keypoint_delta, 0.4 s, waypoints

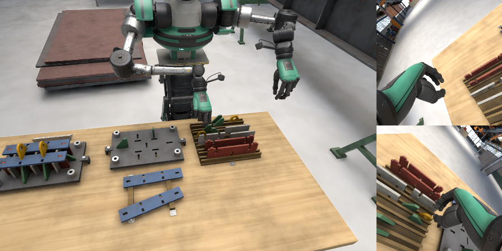R 101 675 756, -1 100 -4, 21 -4 -98, 14, tips 15 32 125, 24 61 125, 7 61 125, -10 40 66, -22 39 60. L 382 509 748, 1 100 0, -20 0 98, 15, tips 15 -32 124, 23 -62 125, 6 -62 125, -10 -40 66, -22 -39 60. Base. Camera 794, 3 68 73, 100 -4 0

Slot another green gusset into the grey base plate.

R553521514503501493501500502t500499500i500500500m500500500r500500500l500500500 L500500500499499504501499496t500499500i500501500l500500500
